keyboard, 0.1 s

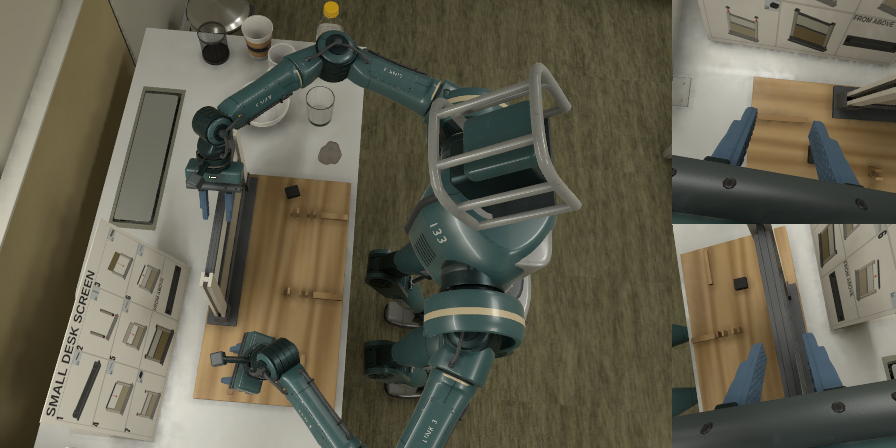R -203 1158 542, -3 87 -49, -100 0 7, 38. L -161 1251 240, -50 86 11, 21 0 98, 54. Base. Camera 1443, 4 91 41, 100 -4 0

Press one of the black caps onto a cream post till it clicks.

R> d2 r11 w10 e1 L> d19 f16 w14 q1
